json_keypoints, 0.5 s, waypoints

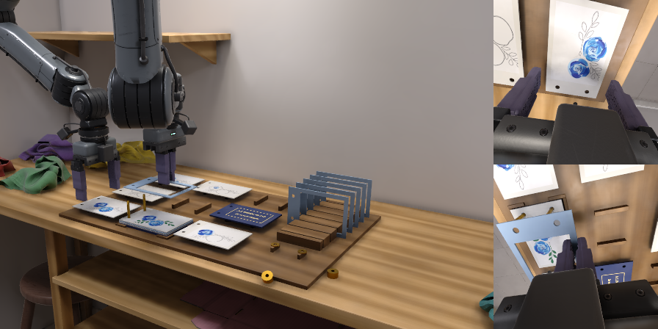R 209 96 101, 0 0 -100, 89 46 0, 8. L 80 216 61, 0 0 -100, -89 -46 0, 94. Base. Camera -214 -990 452, 49 83 -27, 86 -51 0
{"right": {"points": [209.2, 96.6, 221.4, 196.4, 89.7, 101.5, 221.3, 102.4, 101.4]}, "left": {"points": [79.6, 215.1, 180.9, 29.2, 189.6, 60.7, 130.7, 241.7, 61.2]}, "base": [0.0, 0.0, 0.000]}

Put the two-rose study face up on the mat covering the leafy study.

{"right": {"points": [193.8, 89.2, 207.2, 184.9, 84.3, 87.2, 202.7, 93.5, 87.2]}, "left": {"points": [88.1, 218.8, 157.6, 31.7, 189.8, 40.9, 133.1, 241.5, 34.6]}, "base": [-0.2, -0.1, 0.000]}
